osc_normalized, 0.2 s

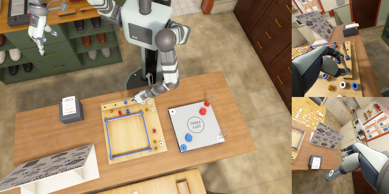R 519 -218 534, 0 0 -100, 100 0 0, 61, tips 13 -11 103, 13 89 104, 5 36 63, -8 34 55. L 434 93 111, -23 -48 -85, -90 44 0, 35, tips 13 -16 104, 20 -63 106, 5 -63 105, -8 -34 55. Base. Camera 829 333 1137, -37 -16 -92, -38 92 -1

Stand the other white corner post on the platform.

[0.002, 0.001, -0.001, 0.000, 0.000, 0.000, -0.52, 0.000, 0.000, 0.000, 0.000, 0.000, 0.000, 0.000, 0.000, 0.000, 0.000, 0.000, 0.000, 0.001, -0.003, -0.189, 0.000, 0.000, 0.000, 0.14, 0.000, 0.000, 0.000, 0.000, 0.000, 0.000, 0.000, 0.000, 0.000, 0.000, 0.000, 0.000, 0.000, 0.000, 0.000]
